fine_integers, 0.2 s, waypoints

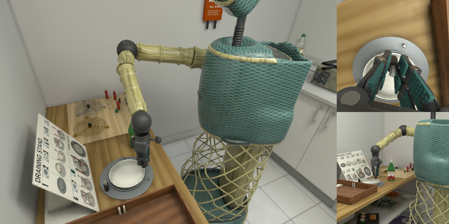R 498 259 119, 0 0 -100, 24 97 0, 17. Base. Camera 443 948 845, -7 -84 -55, -100 7 2
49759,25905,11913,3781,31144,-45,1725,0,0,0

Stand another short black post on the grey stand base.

48754,27465,11696,3898,31206,20,36,-2,0,-3
